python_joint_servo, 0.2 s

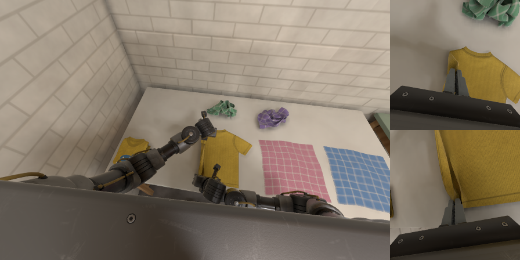R joints 19 20 -90 105 19 -68 82, 321 1 829, 43 28 -86, -7 -94 -33, 3. L joints 27 -1 -49 76 -6 -76 52, 561 -10 882, 43 -3 -90, -7 -100 0, 4. Torso joints 916. Base. Head 6 57. Camera 119 7 1598, 54 5 -84, 10 -99 0
right.servo_j([0.331, 0.342, -1.568, 1.827, 0.328, -1.185, 1.436])
right.gripper.move(0.003)
left.servo_j([0.477, -0.025, -0.860, 1.322, -0.112, -1.332, 0.905])
left.gripper.move(0.004)
torso.move(0.916)
base.move(0.000, 0.000, 0.000)
head.move(0.100, 0.999)

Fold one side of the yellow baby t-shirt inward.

right.servo_j([0.333, 0.381, -1.609, 1.835, 0.396, -1.083, 1.444])
right.gripper.move(0.000)
left.servo_j([0.497, -0.041, -0.934, 1.286, -0.063, -1.299, 0.935])
left.gripper.move(0.006)
head.move(0.101, 0.999)
